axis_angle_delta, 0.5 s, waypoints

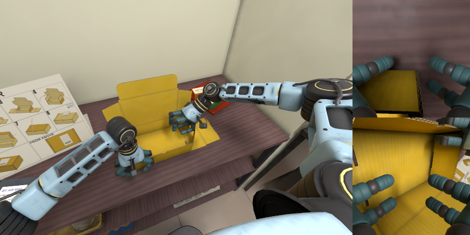R 472 -189 81, 3 73 -69, 2 69 73, 40, tips 19 -28 113, 19 28 112, -19 28 113, -19 -28 113. L 403 4 15, -10 2 -99, 6 100 1, 42, tips 19 29 114, 19 -30 114, -19 -30 114, -19 29 114. Base. Camera 120 -34 576, 61 -28 -74, -42 -91 0

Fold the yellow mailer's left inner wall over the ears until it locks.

right position: 0.2 0.1 -0.5; rotation: 0.83 0.25 0.49 1.9; thumb: 0.0 0.0 0.0; index: 0.0 0.0 0.0; middle: 0.0 0.0 0.0; ring: 0.0 -0.2 0.1
left position: 0.1 -0.2 0.2; rotation: 0.16 0.98 0.13 3.7; gripper: 4.2; thumb: 0.0 0.0 0.0; index: 0.0 -0.6 -0.1; middle: 0.0 0.0 -0.1; ring: 0.0 0.0 0.0
base: 0.0 0.0 0.0
